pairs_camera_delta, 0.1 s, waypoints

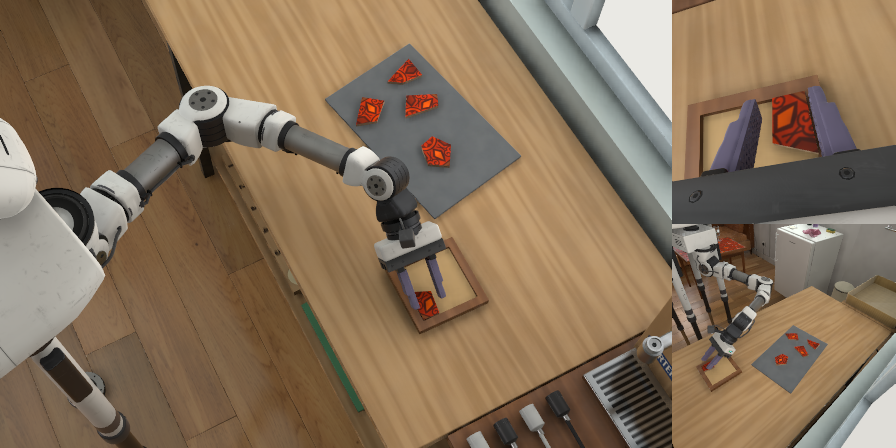R 161 128 1796, 34 92 21, -91 37 -17, 41. Camera 1716, -1 -44 -90

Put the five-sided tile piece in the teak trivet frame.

position x=-1 y=-23 z=-10 rotation rx=-0.2 ry=-5.1 rz=-10.4
